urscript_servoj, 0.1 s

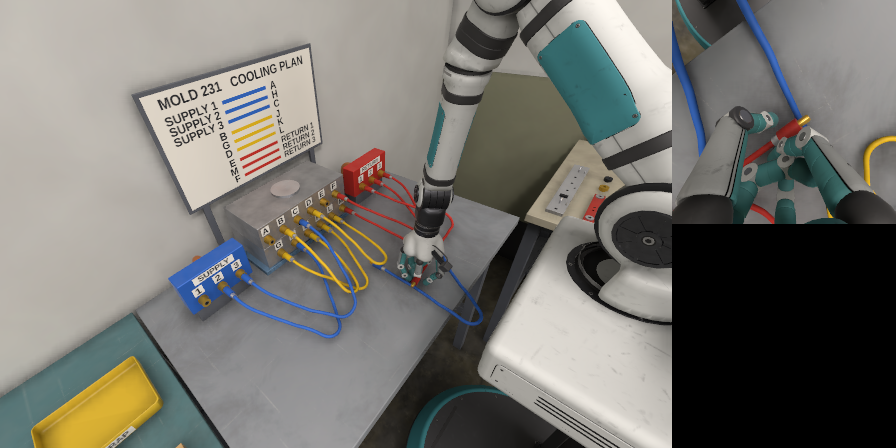R joints 15 41 131 35 12 -55, 404 -61 17, 0 12 -99, 100 9 1, 24, tips 0 -25 147, -14 4 119, 12 17 149, -6 14 148, 20 7 91. Torso joints 774. Base. Camera 140 459 678, 57 -53 -63, -73 -68 -9
servoj([0.2638, 0.7139, 2.2893, 0.6186, 0.2089, -0.9613])
rq_move(216)
set_thumb([0.000, -0.025, 0.147])
set_index([-0.014, 0.004, 0.119])
set_middle([0.012, 0.017, 0.149])
set_ring([-0.006, 0.014, 0.148])
set_little([0.020, 0.007, 0.091])
set_torso([0.774])
set_base([0.000, 0.000, 0.0000])

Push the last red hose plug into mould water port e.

servoj([0.2604, 0.7079, 2.2879, 0.6023, 0.2149, -0.9413])
rq_move(213)
set_index([-0.016, 0.005, 0.116])
set_middle([0.011, 0.017, 0.149])
set_ring([-0.010, 0.017, 0.148])
set_little([0.020, 0.007, 0.093])
